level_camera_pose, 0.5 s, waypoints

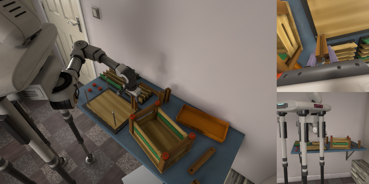R -19 758 707, 14 98 15, -75 1 66, 31. Base. Camera 873, 0 70 71, 100 -1 0
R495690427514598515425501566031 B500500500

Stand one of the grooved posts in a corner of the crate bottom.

R495693427514598515425500566000
